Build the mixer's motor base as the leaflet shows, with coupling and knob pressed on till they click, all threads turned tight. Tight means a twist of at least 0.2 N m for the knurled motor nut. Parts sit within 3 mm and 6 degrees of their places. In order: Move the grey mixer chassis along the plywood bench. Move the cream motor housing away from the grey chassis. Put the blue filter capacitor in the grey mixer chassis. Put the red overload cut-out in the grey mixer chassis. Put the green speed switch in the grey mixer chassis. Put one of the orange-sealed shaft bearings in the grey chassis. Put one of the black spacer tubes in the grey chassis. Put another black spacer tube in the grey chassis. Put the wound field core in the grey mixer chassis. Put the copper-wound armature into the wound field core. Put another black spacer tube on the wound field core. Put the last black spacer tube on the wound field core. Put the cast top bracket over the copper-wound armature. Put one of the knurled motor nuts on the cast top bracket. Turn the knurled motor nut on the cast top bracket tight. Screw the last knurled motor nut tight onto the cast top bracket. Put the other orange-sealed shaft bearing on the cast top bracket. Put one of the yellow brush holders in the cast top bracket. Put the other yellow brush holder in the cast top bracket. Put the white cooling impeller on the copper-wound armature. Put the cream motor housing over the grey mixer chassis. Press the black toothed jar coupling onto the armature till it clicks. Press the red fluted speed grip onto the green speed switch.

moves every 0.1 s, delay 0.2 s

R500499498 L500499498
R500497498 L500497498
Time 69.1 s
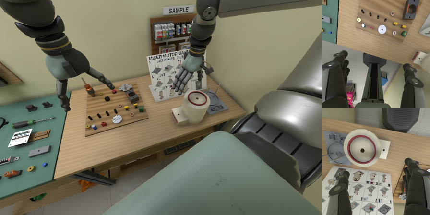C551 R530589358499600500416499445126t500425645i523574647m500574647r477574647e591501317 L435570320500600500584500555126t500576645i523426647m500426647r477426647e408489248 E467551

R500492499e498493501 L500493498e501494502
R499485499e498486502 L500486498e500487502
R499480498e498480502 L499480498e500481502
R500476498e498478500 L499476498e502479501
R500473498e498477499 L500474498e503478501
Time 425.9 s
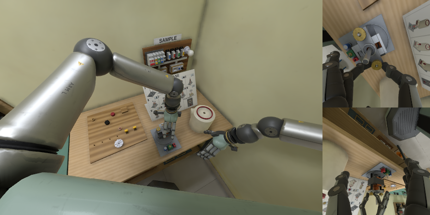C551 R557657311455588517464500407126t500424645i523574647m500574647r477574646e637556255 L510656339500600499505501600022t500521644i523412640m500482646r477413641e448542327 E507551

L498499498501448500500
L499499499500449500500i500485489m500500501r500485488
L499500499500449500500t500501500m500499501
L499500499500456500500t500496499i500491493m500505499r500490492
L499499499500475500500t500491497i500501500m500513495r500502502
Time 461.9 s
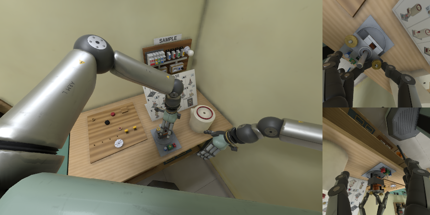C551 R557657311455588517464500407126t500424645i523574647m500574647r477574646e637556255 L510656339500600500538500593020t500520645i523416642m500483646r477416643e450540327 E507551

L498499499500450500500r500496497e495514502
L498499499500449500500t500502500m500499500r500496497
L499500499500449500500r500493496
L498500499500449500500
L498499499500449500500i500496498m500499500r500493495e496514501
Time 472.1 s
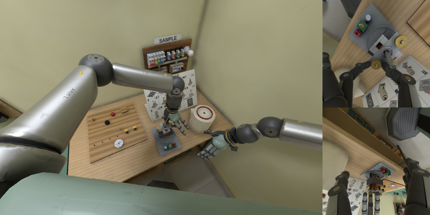C551 R556657311455588517464500407126t500424645i523574647m500574647r477574646e637556255 L511656340500600501412500548022t500521645i523398629m500481647r477397629e445553328 E507551

L499499499500537500500t500487495i500506505m500519493r500506505
L499499499500547501500i500506505m500518493r500506505e507484500
L499498498500550501500t500487495i500506505m500519493r500506505
L501498500501552500500i500506505m500518493r500507505
L502499500500552499500i500507505r500507504
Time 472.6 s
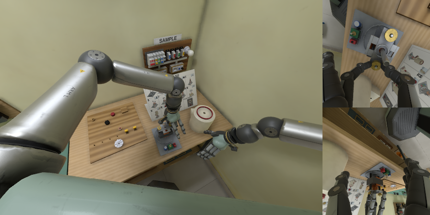C551 R557657311455588517464500407126t500424645i523574647m500574647r477574646e637556255 L511656340500600500446500584018t500519645i523404634m500483646r477404634e446551328 E507551

L501499499500552500500r500507504
L500499499500552501500r500507504e510483497
L501499498500546500500t500490497m500514495
L501499497500518500500t500497499i500499500m500504499r500499500
L499499498500486500500t500501500m500499500r500496498
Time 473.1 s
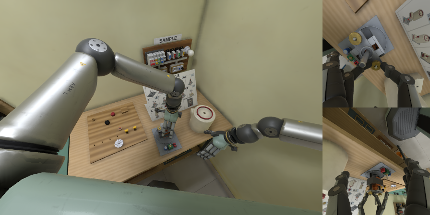C551 R557657311455588517464500407126t500424645i523574647m500574647r477574646e638556254 L511656340500600500538500592018t500519644i523411640m500483646r477415641e450542327 E507551

L499499499500464499500t500501500m500499500
L499499499500453499500t500501500m500499500
L498499499500449499500t500501500i500498499m500499500r500499499e494514502
L498499499500448499500t500502500m500498500
L499499499500449500500
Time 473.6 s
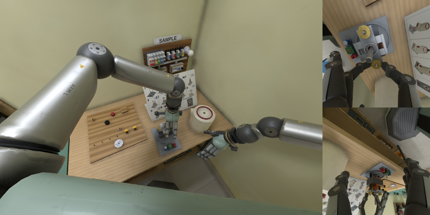C551 R556657311455588517464500407126t500424645i523574647m500574647r477574646e637556255 L512656340500600500494500600023t500521645i523412641m500481647r477412640e448545328 E507551

L499500498500449500500i500496497r500496497
Re499500501 L499500499501448500500i500493495r500492495e497514501
L498499499500452499500i500493495r500493495
L499499499500471499500i500494495r500494496
L499499499500489500500i500495496r500495496
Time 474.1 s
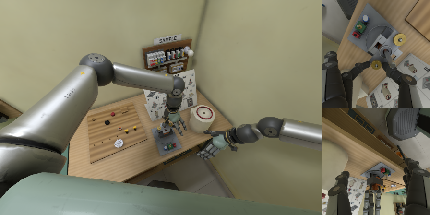C551 R556657311455588517464500407126t500424645i523574647m500574647r477574646e637556255 L511656340500600501415500552026t500523645i523406636m500479647r477406636e445553328 E507551

L499499499r500495496
Lr500496497
Li500496496
Lr500499499
Li500497497
Lr500499498
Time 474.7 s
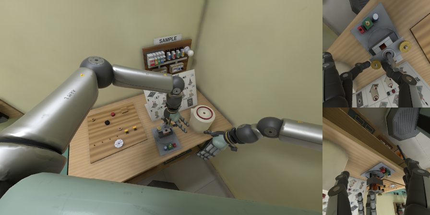C551 R556657311455588517464500407126t500424645i523574647m500574647r477574646e637556255 L511656340500600500407500536026t500523645i523400631m500479647r477398630e444555328 E507551

Lr500497497
hold
Li500496496r500497498
hold
Lr500498498
hold
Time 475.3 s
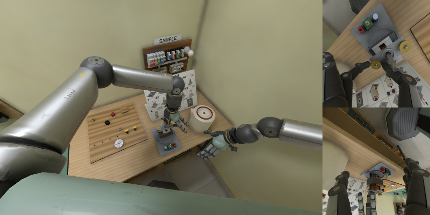C551 R556657311455588517464500407126t500424645i523574647m500574647r477574646e637556255 L511656340500600500407500536026t500523645i523400632m500479647r477399631e444555328 E507551

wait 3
L499500499
L499501499t500498500i500497497m500502500
Lt500495500m500505500
L499500499t500495500
Lt500495500i500497497m500505500
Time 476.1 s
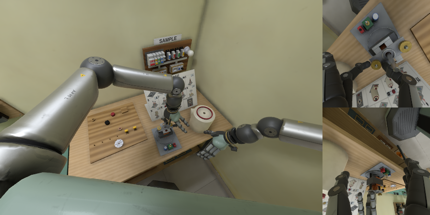C551 R556657311455588517464500407126t500424645i523574647m500574647r477574646e637556255 L511656340500600500407500536025t500522645i523400632m500480647r477397629e444556328 E507551

Lt500496499m500507498
Lt500487495i500499500m500519492r500505504
Lt500479490i500502502m500531484r500506505
Lt500477489i500506504m500533482r500506505
L499499499500502500500t500477489i500506505m500533482r500506505
L499499499500510500500i500506505r500506505
L499499499500519500500i500507504r500507505
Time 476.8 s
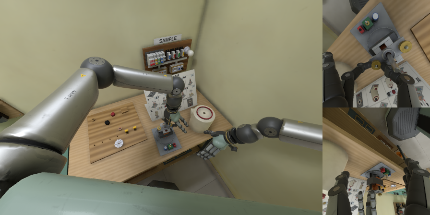C551 R556657311455588517464500407126t500424645i523574647m500574647r477574646e637556255 L511657340500600500407500536017t500518645i523403634m500484646r477403633e444556328 E507551

L499498499501523500500i500505503r500507504
L499499499501524500500i500505503r500504503
L499499499500524500500i500507504r500505503e504492500
L499499499500500500500
Lr500502501
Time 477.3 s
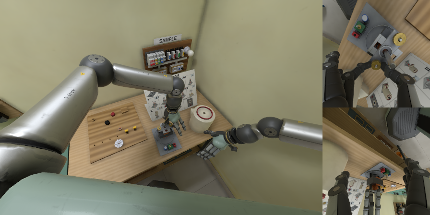C551 R557657311455588517464500407126t500424645i523574647m500574647r477574646e637556255 L511657340501600501423500564017t500518644i523412640m500483646r477412640e445554328 E507551

Li500503501r500502501
hold
Li500503501r500502501
hold
L499499499500505500500
L499499499500512500500i500501501r500502501
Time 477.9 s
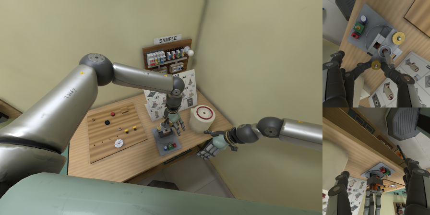C551 R557657311455588517464500407126t500424645i523574647m500574647r477574646e637556255 L511656340501600501423500563017t500518644i523421644m500483646r477417643e445553328 E507551

L499499499500516500500
L499499499501517500500
L499499499501513500500
hold
hold
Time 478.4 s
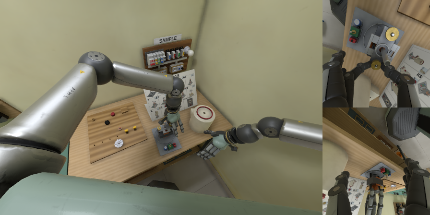C551 R557657311455588517464500407126t500424645i523574647m500574647r477574646e637556255 L511656340501600501438500579017t500518645i523422645m500483646r477418644e445552328 E507551

hold
Lt500478490m500532483r500501500
Lt500489496m500517494
Lt500501500m500501500r500499500
Lm500499500r500499500
hold
Lt500500499
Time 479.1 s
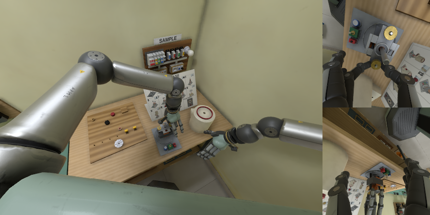C551 R556657311455588517464500407126t500424645i523574647m500574647r477574646e637556255 L511656340501600501440500580020t500520645i523422645m500482647r477419644e445551328 E507551

Lt500501500m500500499
Lt500505500i500497498m500495500r500498498
Lt500506500i500487493m500494500r500489493
Li500483490r500487492
Lt500501500i500484489m500499500r500487491
L499494499t500501500i500490492m500499500r500489492
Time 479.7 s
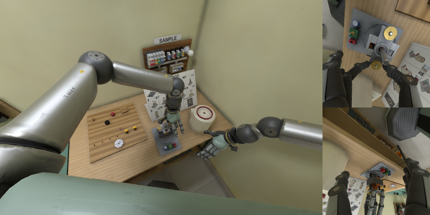C551 R556657311455588517464500407126t500424645i523574647m500574647r477574646e637556255 L511656340501600501441499581031t500525645i523414641m500476647r477412640e445551328 E507551

L499486499t500501500i500492493r500492493
L498474499500503500500
L496462499499508500500i500496497
L490460500499513501500e492467497
L483468500500517501500r500498498e490463495
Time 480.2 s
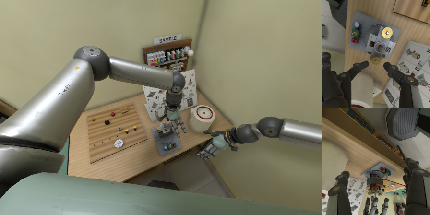C551 R556657311455588517464500407126t500424645i523574647m500574647r477574646e637556255 L511648340501600501444500583034t500527645i523399630m500475647r477401633e444548328 E507551

L473483501500518500500e481475496
L463497502499518500500r500498498
L456510504499518501500
L453519504499518501500e465510499
L452522503499517500500
